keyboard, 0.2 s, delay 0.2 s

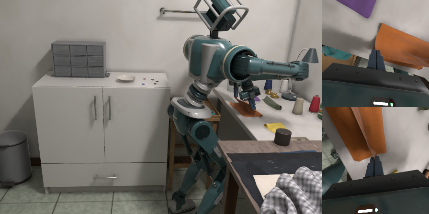R 576 600 1651, 38 93 2, 91 -38 15, 2. L 526 597 1877, 12 99 0, 24 -3 -97, 1. Base. Camera 1416, 1 35 94, 100 -4 0

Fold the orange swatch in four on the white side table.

R> w1 x2 L> a1 e1 l1 x1
